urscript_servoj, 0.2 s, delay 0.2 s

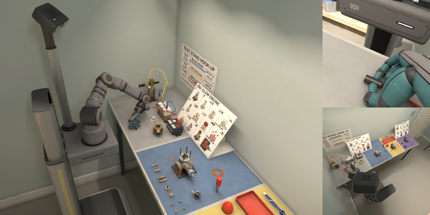R joints -62 67 -46 91 -149 -89 14, 342 101 -3, 0 -50 -86, -100 0 0, 2, tips 15 27 89, 16 47 91, 5 37 57. Torso joints 575. Base. Camera -76 -1192 1108, 35 75 -57, 91 -41 2
servoj([-1.0853, 1.1625, -0.8025, 1.5800, -2.6034, -1.5495, 0.2361])
rq_move(249)
set_thumb([0.015, 0.027, 0.089])
set_index([0.016, 0.047, 0.091])
set_middle([0.005, 0.037, 0.057])
set_torso([0.575])
set_base([0.000, 0.000, 0.0000])

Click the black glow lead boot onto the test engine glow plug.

servoj([-1.1127, 1.0489, -0.8497, 1.6396, -2.6279, -1.5843, 0.2183])
rq_move(255)
set_thumb([0.018, 0.050, 0.075])
set_index([0.021, 0.028, 0.076])
set_middle([0.005, 0.037, 0.054])
